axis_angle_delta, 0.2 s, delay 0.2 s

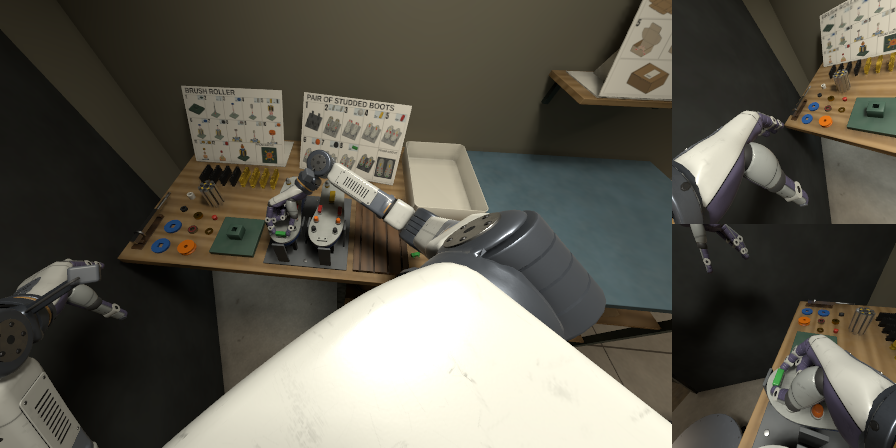R 488 -155 132, -44 47 -77, 71 70 2, 15, tips 16 27 124, 15 68 125, 7 45 63, -10 43 56, -22 42 51. L 497 198 253, 18 -9 -98, -98 -8 -18, 96, tips 15 12 123, 21 -106 124, 4 -106 125, -13 -107 122, -28 -104 102. Base. Head -40 54. Camera 106 -46 672, 45 -37 -81, -64 -77 0

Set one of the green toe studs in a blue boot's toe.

right position: 0.0 0.0 0.0; gripper: 2.1; thumb: 0.0 -0.5 0.0; index: 0.0 0.4 0.0; middle: 0.0 0.0 0.1; ring: 0.0 -0.2 0.1; little: 0.0 -0.1 0.1
left position: 0.0 0.0 0.0
base: 0.0 0.0 0.0
